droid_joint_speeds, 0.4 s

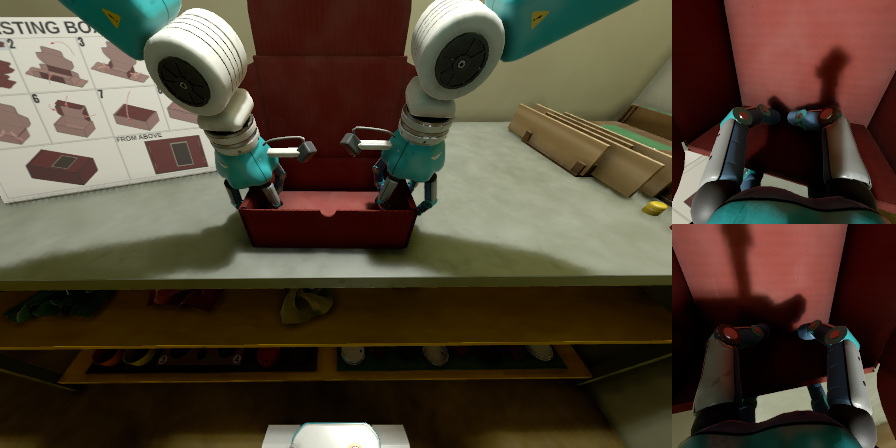R joints 86 34 -103 96 -106 57 -48, 471 -106 36, 21 2 -98, 68 -73 13, 45, tips 0 -29 123, 29 0 123, 0 29 123, -30 0 123. L joints 100 29 -125 97 -104 38 -37, 478 125 27, 26 -2 -96, -67 -72 -17, 13, tips 0 15 120, 15 0 120, 0 -11 119, -12 0 120. Torso joints 470. Base. Head 0 43. Camera 160 0 268, 73 0 -68, 0 -100 0

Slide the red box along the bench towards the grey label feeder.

[0.19, 0.27, 0.27, 0.08, 0.83, 0.36, -0.49, 0.48, 0.000, -0.007, 0.000, 0.006, 0.000, 0.000, 0.000, 0.005, 0.000, -0.005, 0.000, 0.000, 0.00, 0.00, 0.00, 0.00, 0.00, 0.00, 0.00, 1.00, 0.000, 0.000, 0.000, 0.000, 0.000, 0.000, 0.000, -0.003, 0.002, 0.000, 0.000, 0.000, 0.000, 0.000, 0.000, 0.000, 0.00, 0.00]
